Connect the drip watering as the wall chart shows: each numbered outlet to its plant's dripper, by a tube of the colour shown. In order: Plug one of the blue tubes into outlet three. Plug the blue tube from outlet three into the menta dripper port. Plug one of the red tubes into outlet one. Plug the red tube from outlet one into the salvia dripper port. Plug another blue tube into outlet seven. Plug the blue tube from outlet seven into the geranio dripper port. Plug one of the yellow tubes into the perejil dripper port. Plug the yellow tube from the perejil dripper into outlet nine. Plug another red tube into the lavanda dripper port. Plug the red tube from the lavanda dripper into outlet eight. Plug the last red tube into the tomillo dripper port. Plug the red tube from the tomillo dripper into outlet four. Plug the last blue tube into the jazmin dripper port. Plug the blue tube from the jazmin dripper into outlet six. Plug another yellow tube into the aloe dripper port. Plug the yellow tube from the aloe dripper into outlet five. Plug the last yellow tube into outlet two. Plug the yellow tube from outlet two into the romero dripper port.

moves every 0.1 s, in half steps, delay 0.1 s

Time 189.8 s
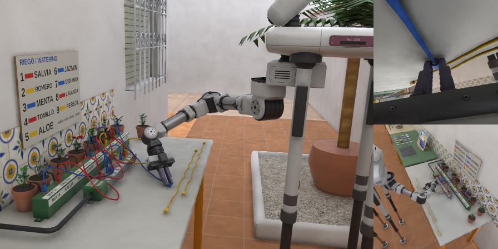C514 R483644596538573443583500556013e532577679

R483418511518490512500e487422499
R478412517521486517500e487408492
R473414521524482518500e486408486
R468420524525482519500e488418482
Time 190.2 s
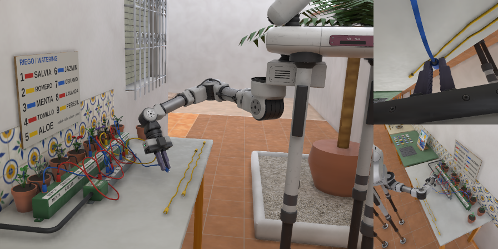C514 R478626600533585460576500565013e529559677

R464426529524484522500e491422479
R462436533524484522500e497430481
R458444535523482523500e499438481
R455452537524482525500e501450483
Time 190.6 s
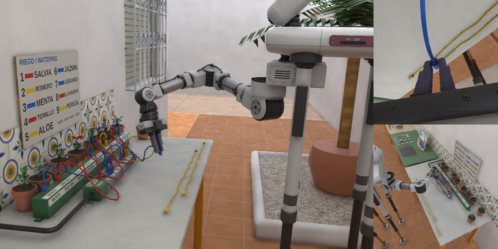C514 R471614606523595478569501573013e528543673

R453460538524484525500e500480493
R452468539522484526500e501494497
R450478543519482526500e503488498
R450484543521482527500e504496502
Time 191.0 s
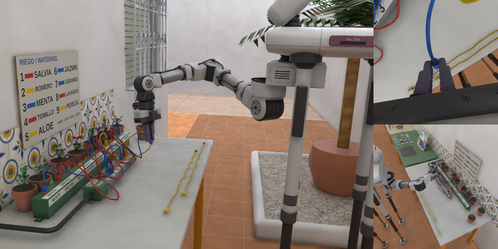C514 R461606615506600495559500581013e529539672

R448490542519484528500e507512510
R448500542517484529500
R448508542517484529500
R450512541517484529500
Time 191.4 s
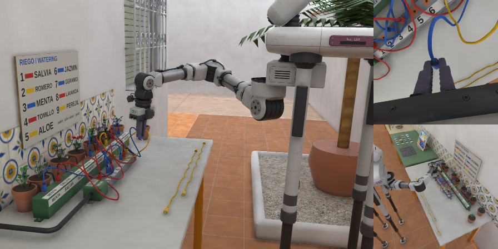C514 R449606624484598509548500588013e530541674

R451520538516482530500
R451528535514482532500
R452534532512484533500e516518516
R455540530511484531500e516522516
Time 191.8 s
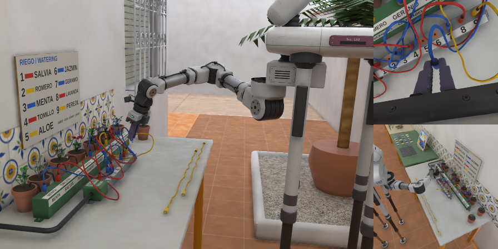C514 R437612632458589516535500594013e533544676

R457546526511482531500e514534517
R460552522509482532500e512546518
R463558517507484532500e512554518
R467560512507486529500
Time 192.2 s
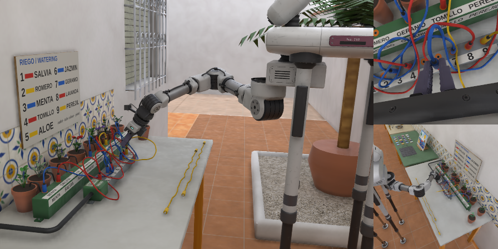C514 R429622637439578515525500597013e535553680

R472556509504490521500
R477546506502494511500
R488528503501498504500
hold
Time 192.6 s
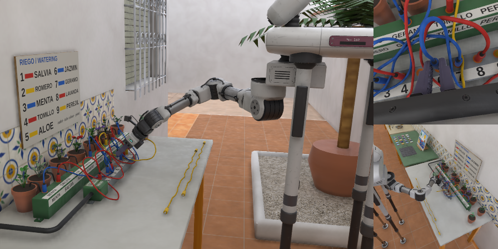C514 R425631638431571514520500598013e535563681

hold
hold
R501508502
R501516502
R499520503e496508498
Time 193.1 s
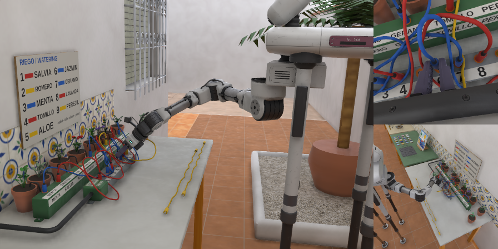C514 R425632638431571514520500598013e535565681

R498520501
R500518500
R501520502
R500524500
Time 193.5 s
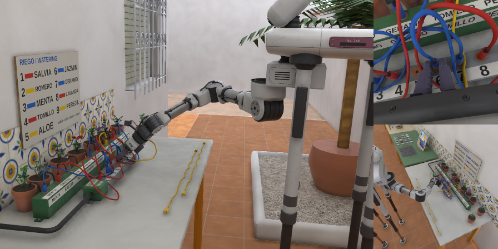C514 R425636638430570514520500598013e535567681

R500528500
hold
hold
R501508502
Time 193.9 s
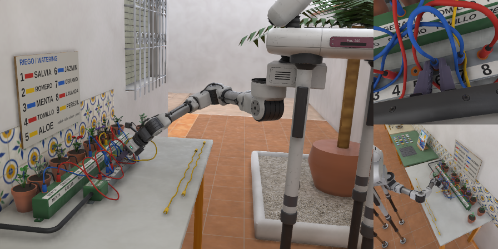C514 R425637638429569514520500598013e535569681

R501498502
R500496500
hold
hold
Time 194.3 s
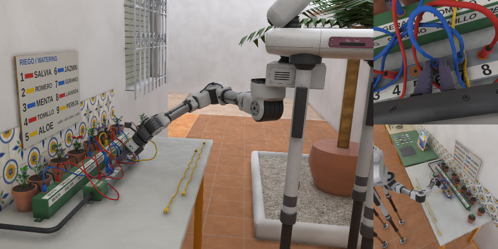C514 R425637638431571514520500598013e534568681

R501496502500500500510
hold
hold
hold
R502500499
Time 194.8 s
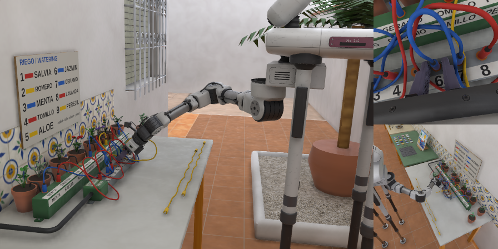C514 R425637639431571514520500598023e535567681

hold
hold
hold
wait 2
R519480497e511482505
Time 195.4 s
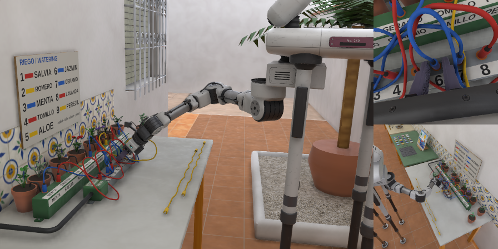C514 R425637639431571514520500598023e535567681

R538458492e525462512
R544446490499504496500e519456507
R539448486498510489503e506452498
R530444484495516482500e492442488
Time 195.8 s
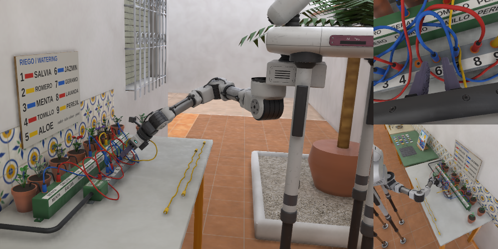C514 R432628637433572515522500598023e539558683

R524440479492522477500e478440478
R526440471489526473500
R529446464489526473500
R532454454488524472500
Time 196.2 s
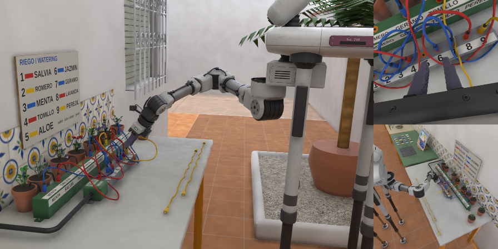C514 R438616631449584520538501593026e534547678

R534458446487524473500e464468468
R537464440487526473500e463472467
R539470436485526474500e464482468
R543478431483526475500
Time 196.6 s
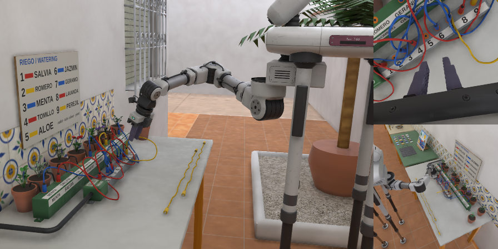C514 R448607618473595518556501583026e526542671

R543482428483526478500
R543488423483524478500
R543494421480524477500e470506477
R544500418478526478500e474508479
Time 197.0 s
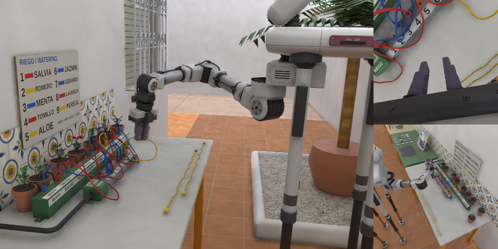C514 R456604604489599509569500573026e520542666

R545504420478526481500
R544510418478524481500
R544514418476524482500
R542520419474524483500e484532494
